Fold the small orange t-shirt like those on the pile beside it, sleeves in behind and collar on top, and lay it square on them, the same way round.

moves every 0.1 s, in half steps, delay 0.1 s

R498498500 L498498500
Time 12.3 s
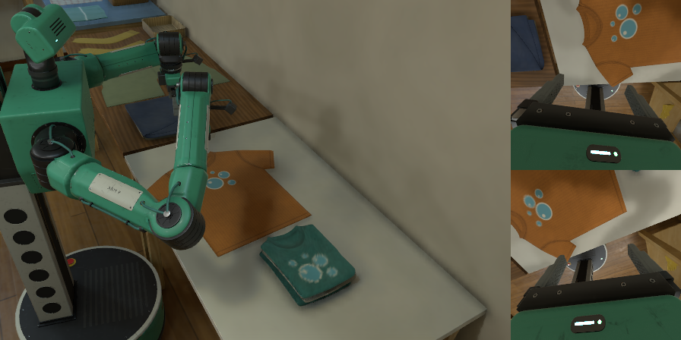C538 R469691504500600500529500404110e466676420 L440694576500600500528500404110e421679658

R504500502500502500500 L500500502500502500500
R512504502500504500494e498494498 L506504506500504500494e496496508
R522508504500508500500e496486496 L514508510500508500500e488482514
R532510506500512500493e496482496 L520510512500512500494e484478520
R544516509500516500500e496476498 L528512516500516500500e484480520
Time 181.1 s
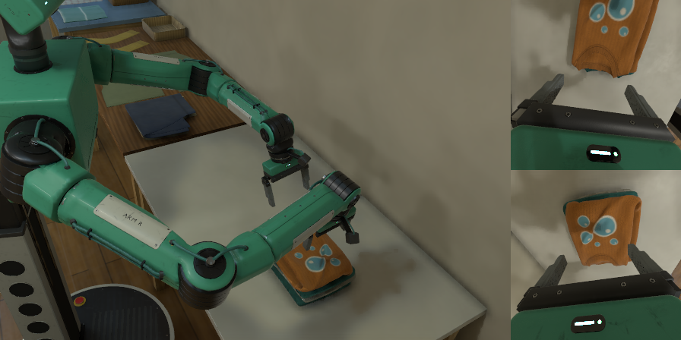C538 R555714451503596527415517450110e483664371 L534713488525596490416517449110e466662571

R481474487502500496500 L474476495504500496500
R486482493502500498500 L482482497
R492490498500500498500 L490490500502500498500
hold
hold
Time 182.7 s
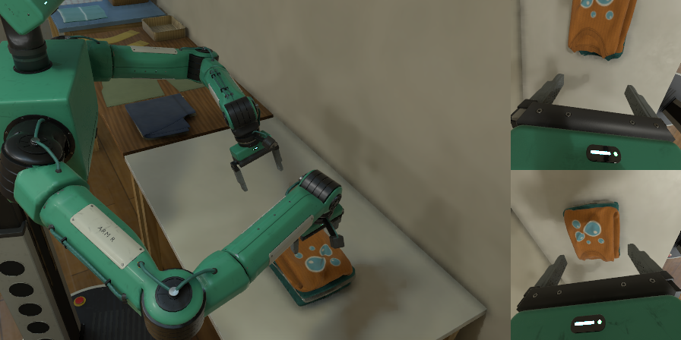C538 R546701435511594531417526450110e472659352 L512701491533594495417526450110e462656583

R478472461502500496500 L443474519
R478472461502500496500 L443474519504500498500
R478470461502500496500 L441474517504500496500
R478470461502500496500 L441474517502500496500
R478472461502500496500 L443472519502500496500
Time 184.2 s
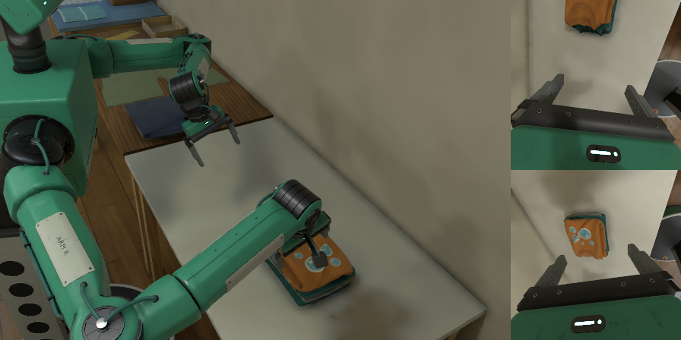C538 R536688414517592535419534451110e455652336 L484688500539592499419533451110e457651593

hold
hold
hold
hold
hold
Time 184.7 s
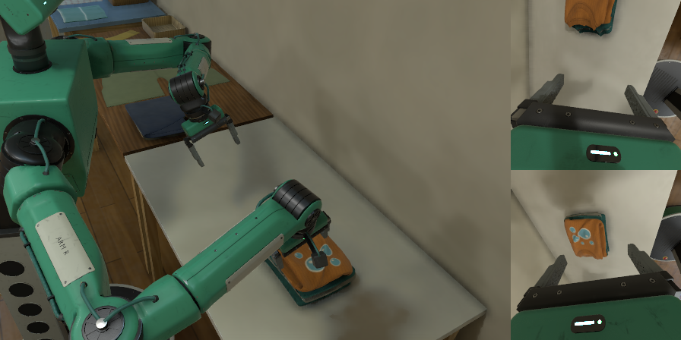C538 R536688415517592535419534451110e455652336 L484688500539592499419533451110e457651593

hold
hold
hold
hold
hold
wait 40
done
